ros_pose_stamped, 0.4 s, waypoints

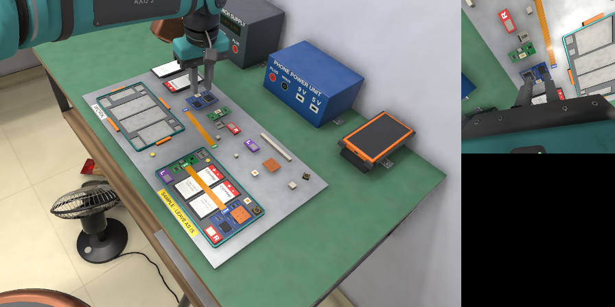R 617 412 70, 0 -1 -100, -99 -11 0, 23. Camera 409 -185 561, 30 59 -75, 93 -37 8
pose: {position: {x: 0.6172, y: 0.4116, z: 0.0699}, orientation: {x: 0.744, y: -0.668, z: 0.004, w: 0.002}}
gripper: {position: 0.0234}

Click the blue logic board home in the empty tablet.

pose: {position: {x: 0.6186, y: 0.4444, z: 0.0483}, orientation: {x: 0.802, y: -0.597, z: 0.000, w: 0.000}}
